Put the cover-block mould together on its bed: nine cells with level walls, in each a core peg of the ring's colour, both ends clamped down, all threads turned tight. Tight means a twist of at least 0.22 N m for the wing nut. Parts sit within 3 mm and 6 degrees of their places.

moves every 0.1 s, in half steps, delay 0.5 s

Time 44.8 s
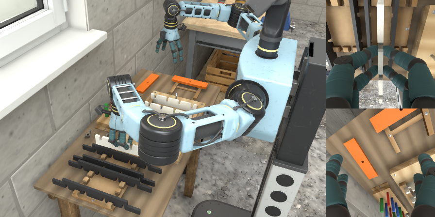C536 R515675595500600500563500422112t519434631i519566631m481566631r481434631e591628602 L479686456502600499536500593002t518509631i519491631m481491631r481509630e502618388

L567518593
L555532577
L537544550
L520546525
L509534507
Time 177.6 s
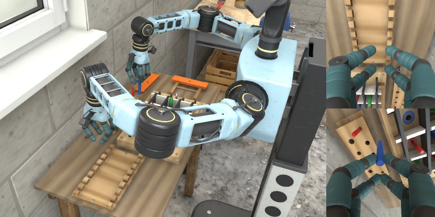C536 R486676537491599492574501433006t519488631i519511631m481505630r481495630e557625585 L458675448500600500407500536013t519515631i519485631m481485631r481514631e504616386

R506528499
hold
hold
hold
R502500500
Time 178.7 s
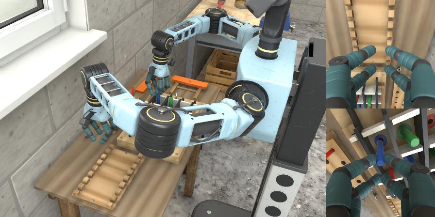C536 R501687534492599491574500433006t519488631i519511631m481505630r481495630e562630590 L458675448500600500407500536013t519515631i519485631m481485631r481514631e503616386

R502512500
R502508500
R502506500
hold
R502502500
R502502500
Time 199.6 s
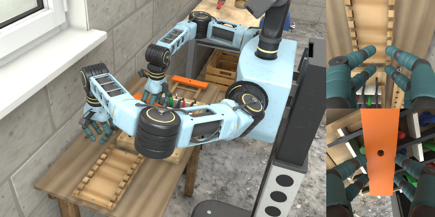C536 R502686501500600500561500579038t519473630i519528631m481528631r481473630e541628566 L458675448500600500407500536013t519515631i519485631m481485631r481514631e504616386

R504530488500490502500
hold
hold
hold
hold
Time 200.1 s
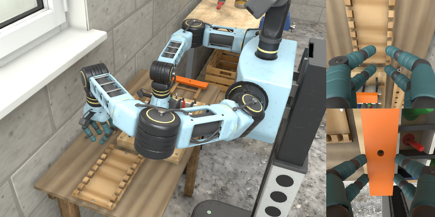C536 R506691481500600500537500593038t519473630i519528631m481528631r481473630e535630552 L458675448500600500407500536013t519515631i519485631m481485631r481514631e503616386

R502498502
R500500502500502502500
R500504502499502504500
R502504502
R502504500
R504504501
R502504500
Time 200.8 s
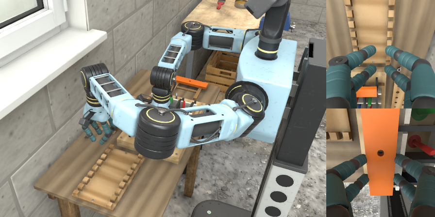C536 R506693481500600500535500594038t519473630i519528631m481528631r481473630e535631551 L458675448500600500407500536013t519515631i519485631m481485631r481514631e503616386

R504506503
R502506502
R504508503
R502510500
R502510500
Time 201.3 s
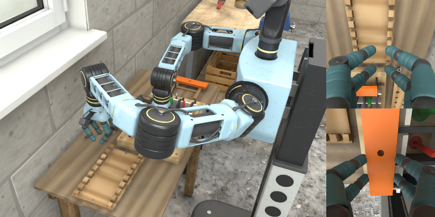C536 R505695481498600499536501593038t519473630i519528631m481528631r481473630e535632551 L458675448500600500407500536013t519515631i519485631m481485631r481514631e503616386

R502510500
R504510501
R504508501504500499500
R502506500510500498500
R502504500515500494500
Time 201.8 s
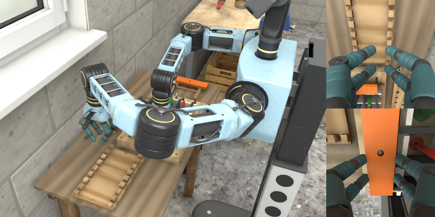C536 R505697481499600499536501593038t519473630i519528631m481528631r481473630e535633551 L458675448500600500407500536013t519515631i519485631m481485631r481514631e503616386

R500504500517500495500
R502504500517500495500t500512497i500479493m500479494r500520494
R502506498515500496500
R504504499510500498500
hold
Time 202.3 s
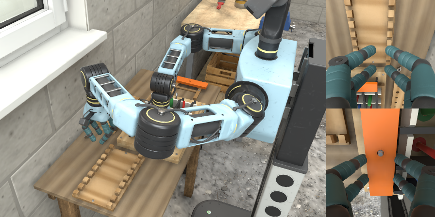C536 R505699480500600503536497593038t519473630i519528631m481528631r481473630e534633548 L458675448500600500407500536013t519515631i519485631m481485631r481514631e503616386

hold
R502498502
hold
hold
Rt500507499i500489498m500489498r500511498
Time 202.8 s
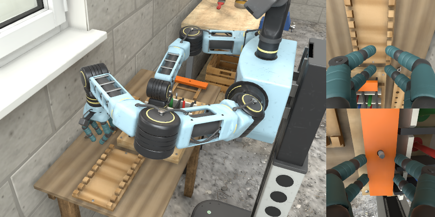C536 R505700480504599513536486592038t519473630i519527631m481528631r481473630e533633542 L458675448500600500407500536013t519515631i519485631m481485631r481514631e503616386

Rt500499500i500499500m500501500r500501500
Rt500498500i500502500m500502500r500498500
Rt500496500i500504500m500504500r500496500
Rt500496500i500505500m500505500r500496500
R504500503
Ri500505500m500506500
Ri500506500m500506500
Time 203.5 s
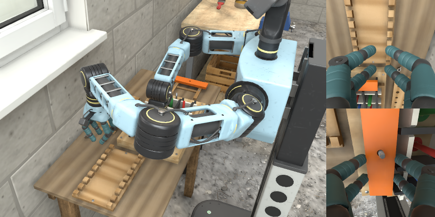C536 R505701480504599514536486592041t519471631i519528631m481528631r481471631e533633542 L458675448500600500407500536013t519515631i519485631m481485631r481514631e503616386

Ri500507500m500507500
Ri500507500
Ri500508500m500508501
R503498505i500508500m500509501
R503486505
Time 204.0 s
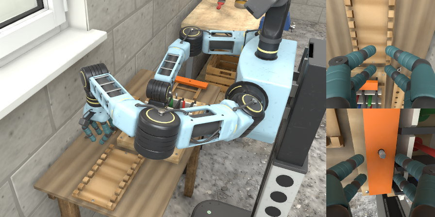C536 R505701480504599514536486592046t519467631i519530630m481530630r481468631e533633542 L458675448500600500407500536013t519515631i519485631m481485631r481514631e503616386

R505466505i500509501m500509501
R508442515m500509501
R514422530498500500500m500508500
R525426559496500499500i500499500m500501500
R537452591t500499500i500496500m500496500r500499500
R547478616496500501500m500495500
R551492629
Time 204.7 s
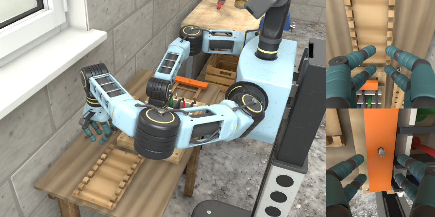C536 R505696481503599514536486592053t519467631i519537631m481536631r481468631e534631543 L458675448500600500407500536013t519515631i519485631m481485631r481514631e503616386

R554498634496502499500r500499500
R556500636
R556500636498500500500
R556500636498500500500
R556500636498500500500
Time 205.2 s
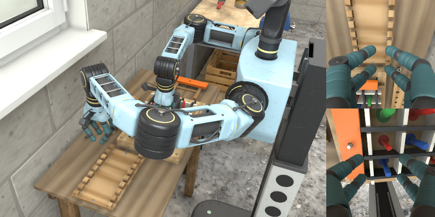C536 R512687499502599511536489593052t519467631i519535631m481535631r481467631e540626564 L458675448500600500407500536013t519515631i519485631m481485631r481514631e503616386

R556500636498500500500e630498589
R556500634498500500500
R554500634496500499500
R554500634
R554500636498500500500
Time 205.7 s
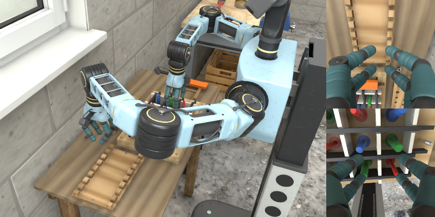C536 R523687527501600508537492593052t519466631i519535631m481534631r481467631e560627588 L458675448500600501407500536013t519515631i519485631m481485631r481514631e504617386

R554500636498502500500
R556500634498502500500
R556500634498500500500
R556500634498500500500
R554506634498500500500
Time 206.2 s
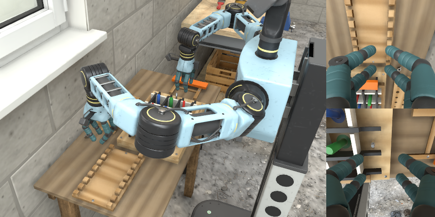C536 R533687555501600505537495593052t519466631i519535631m481534631r481467631e591628602 L458675448500600500407500536013t519515631i519485631m481485631r481514631e503616386

R553516629498500500500
R544542608498500500500
R530574571498500502500
R517590537
R508584513
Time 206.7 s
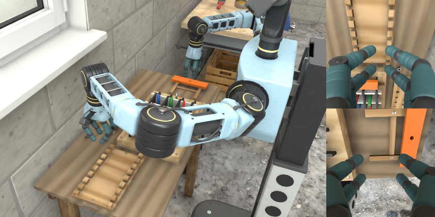C536 R544687583500600502537498593052t519466631i519535631m481534631r481467631e618630600 L458675448500600500407500536013t519515631i519485631m481485631r481514631e503616386

R504560503
hold
R502512498
hold
hold
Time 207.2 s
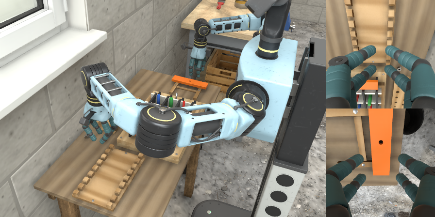C536 R550700597500600500537500593052t519466631i519535631m481534631r481467631e625631598 L458675448500600500407500536013t519515631i519485631m481485631r481514631e503616386

hold
hold
hold
hold
hold
hold
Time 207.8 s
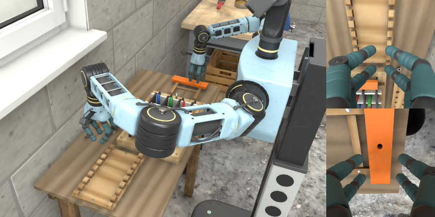C536 R550704597500600500537500593052t519466631i519535631m481534631r481467631e625632599 L458675448500600500407500536013t519515631i519485631m481485631r481514631e503616386

R500514498
R498530498
R498542498
R498542500500500500500
R500530500
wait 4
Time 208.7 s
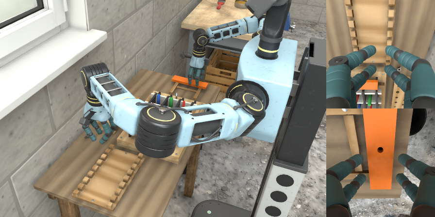C536 R549710597500600500537500593052t519466631i519535631m481534631r481467631e622632599 L458675448500600500407500536013t519515631i519485631m481485631r481514631e503616386

Rt500505500i500495500m500495500r500505500
hold
R502498498i500495500m500495500
Rt500504500i500495500m500495500r500504500
Ri500495499m500495499r500505499
Rt500509498i500486497m500486497r500514497
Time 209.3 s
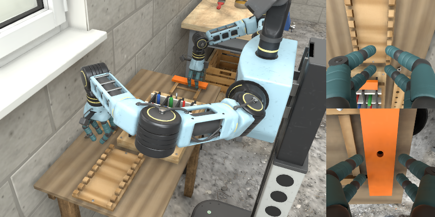C536 R549712597500600500537500593051t519467631i519534631m481534631r481467631e622633599 L458675448500600500407500536013t519515631i519485631m481485631r481514631e503616386

Rt500514496i500478493m500478493r500522493
Rt500515496i500477493m500477493r500523493
R500488498i500478493r500522493
R500470498
R500442498t500513496
R502412498i500479494m500479494r500521494
R499390494
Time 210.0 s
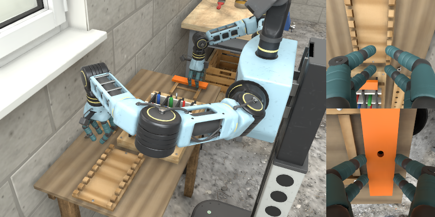C536 R549712597500600500537500593038t519473630i519528631m481528631r481473631e622633599 L458675448500600500407500536013t519515631i519485631m481485631r481514631e503616386

R497380481
R486396457
R473430425
R463464397
R457484382e422496520
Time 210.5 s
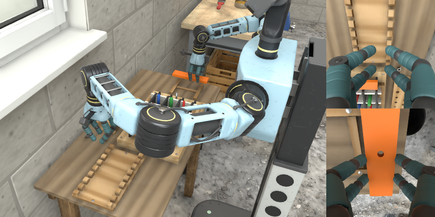C536 R549700597500600500537500593038t519473630i519528631m481528631r481473631e625631598 L458675448500600500407500536013t519515631i519485631m481485631r481514631e503616386

R456494378500498500500e410490519 Le500496502
R456498376
R456498376
R456498376
R457504382
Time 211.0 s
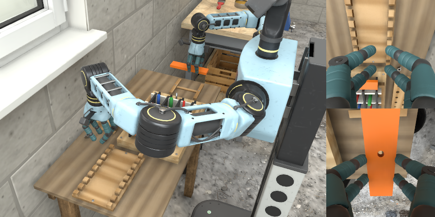C536 R543686582500600500537500593038t519473630i519528631m481528631r481473631e618630601 L458675448500600500407500536013t519515631i519485631m481485631r481514631e503616386

R464516393e389496485
R474528419e414500483
R485536451
R495534479
hold
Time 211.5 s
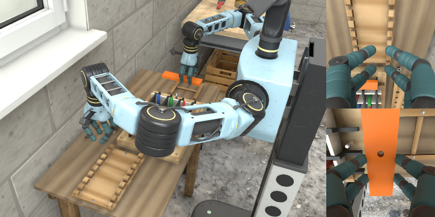C536 R534686557501600501536499593038t519473630i519528631m481528631r481473631e595628602 L458675448500600500407500536013t519515631i519485631m481485631r481514631e503616386

hold
hold
hold
hold
R502502500500498502500
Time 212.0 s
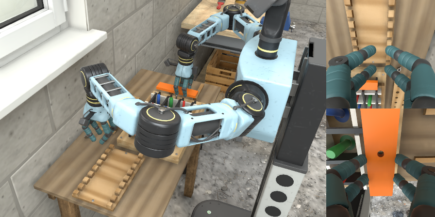C536 R530693546500600500536499593038t519473630i519528631m481528631r481473631e583629600 L458675448500600500407500536013t519515631i519485631m481485631r481514631e504616386

R502506500
R502508498
R502506498
R502504498
R502504500
R502504500
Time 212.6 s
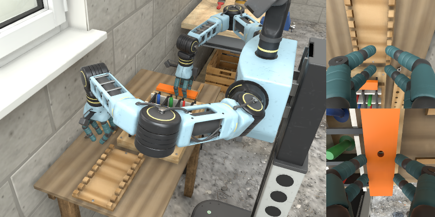C536 R530694546500600500536500593038t519473630i519528631m481528631r481473631e584630600 L458675448500600500407500536013t519515631i519485631m481485631r481514631e504616386

R502506500
R502508498
R502510498
R500510500
R500510500
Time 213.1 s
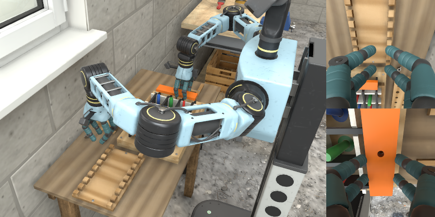C536 R530695546500600500536500593038t519473630i519528631m481528631r481473631e584630600 L458675448500600500407500536013t519515631i519485631m481485631r481514631e504616386

R502510500
R502510498500500502500
R504506501493500503500t500513497i500478493m500478493
R504504501487500506500
R504504501483500507500
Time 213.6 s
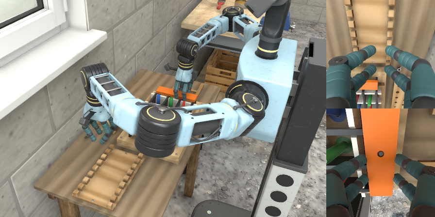C536 R530698546500600500536500593038t519473630i519528631m481528631r481473631e583631600 L458675448500600500407500536013t519515631i519485631m481485631r481514631e504616386

R502504500483500507500
R502504502485500508500
R502504502489500506500t500512497i500479494m500479494r500519494
R502502500
hold
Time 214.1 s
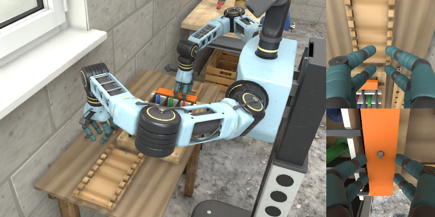C536 R530700546497600494535506593038t519473630i519528631m481528631r481473631e587632601 L458675448500600500407500536013t519515631i519485631m481485631r481514631e504616386

hold
hold
hold
R502500498498500500500t500506499i500490498m500489498r500510498 Lt500501500i500499500m500499500r500502500
Rt500501500i500501500m500499500r500499500
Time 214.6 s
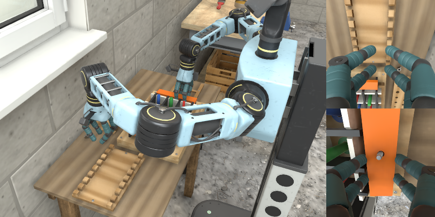C536 R530701546494599486535515592038t519473630i519528631m481528631r481473631e592633602 L458675448500600500407500536013t519515631i519485631m481485631r481514631e503616386

Rt500498500i500502500m500502500r500498500
Rt500496500i500504500m500504500r500496500 Lt500501500i500499500
Rt500495500i500504500m500504500r500495500
Ri500503500
Rt500495500r500495500
Rr500495500
R501498496t500495500r500495500
Rt500495500r500494500
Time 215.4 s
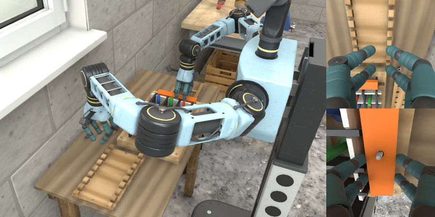C536 R530701547494599486535516592043t519472630i519531631m481531631r481472631e592633602 L458675448500600500407500536015t519516631i519484631m481484631r481516631e503616386

Rt500494501
Rr500494501
Rt500494501r500493501
Rt500494500
R499488494t500494500
R499468494t500493500r500493501
